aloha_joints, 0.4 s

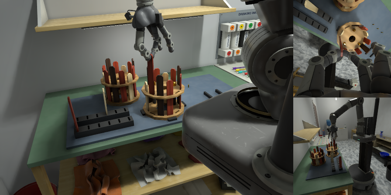R joints -42 16 -47 112 -8 65 50, 531 -12 298, 2 -7 -100, 24 -97 7, 0, tips 0 -15 175, 30 95 176, 0 9 177, -30 94 176. Torso joints 784. Base. Camera -137 426 521, 76 -46 -46, -55 -84 -6
[-0.729, 0.278, -0.813, 1.963, -0.146, 1.128, 0.867, 0.00, 0.000, -0.015, 0.175, 0.030, 0.095, 0.176, 0.000, 0.009, 0.177, -0.030, 0.094, 0.176, 0.784, 0.000, 0.000, 0.000]

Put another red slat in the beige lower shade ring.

[-0.710, 0.375, -0.803, 2.010, -0.013, 1.001, 0.838, 0.00, 0.000, -0.003, 0.170, 0.030, 0.095, 0.176, 0.000, -0.009, 0.168, -0.030, 0.094, 0.176, 0.784, 0.000, 0.000, 0.000]
